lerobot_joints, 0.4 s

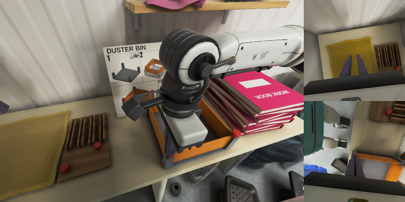R joints 104 37 -85 130 -72 93 3, 295 -112 111, -1 -1 -100, 100 2 -1, 2. L joints 130 57 -123 91 -77 80 29, 535 372 163, 25 1 -97, 2 -100 0, 20. Torso joints 211. Base. Head -15 42. Camera 151 -22 437, 72 -19 -67, -26 -97 0
{"right_j1.pos": 104.1, "right_j2.pos": 36.6, "right_j3.pos": -85.3, "right_j4.pos": 130.5, "right_j5.pos": -72.5, "right_j6.pos": 92.8, "right_j7.pos": 3.5, "right_grip.pos": 2, "left_j1.pos": 130.4, "left_j2.pos": 57.2, "left_j3.pos": -123.0, "left_j4.pos": 90.6, "left_j5.pos": -76.5, "left_j6.pos": 79.6, "left_j7.pos": 29.0, "left_grip.pos": 16, "t1.pos": 210.9, "forward.pos": 0.0, "left.pos": 0.0, "turn_left.pos": 0.0, "pan.pos": -15.1, "tilt.pos": 42.1}

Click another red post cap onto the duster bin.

{"right_j1.pos": 104.8, "right_j2.pos": 36.6, "right_j3.pos": -84.5, "right_j4.pos": 130.1, "right_j5.pos": -71.2, "right_j6.pos": 93.4, "right_j7.pos": 3.3, "right_grip.pos": 5, "left_j1.pos": 130.4, "left_j2.pos": 57.2, "left_j3.pos": -123.0, "left_j4.pos": 90.6, "left_j5.pos": -76.5, "left_j6.pos": 79.5, "left_j7.pos": 29.0, "left_grip.pos": 16, "t1.pos": 211.5, "forward.pos": -0.2, "left.pos": -0.1, "turn_left.pos": 0.0, "pan.pos": -15.0, "tilt.pos": 42.0}
